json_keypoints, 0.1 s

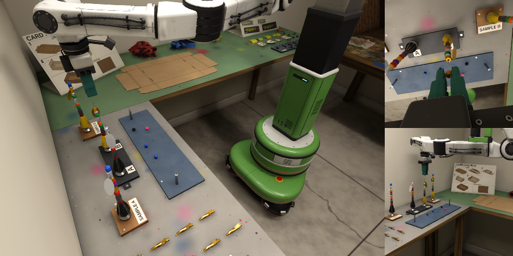R 963 -89 1086, -1 0 -100, -1 -100 0, 11. Base. Camera 1029 573 1447, -42 -63 -65, -84 55 0
{"arm": {"points": [963.4, -88.0, 1206.2, 962.9, -73.2, 1086.1, 962.5, -103.9, 1086.3]}, "base": [0.0, 0.0, 0.000]}

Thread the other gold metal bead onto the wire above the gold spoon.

{"arm": {"points": [966.8, -88.3, 1205.7, 966.8, -78.6, 1085.7, 966.6, -98.6, 1085.7]}, "base": [-0.1, 0.1, 0.000]}
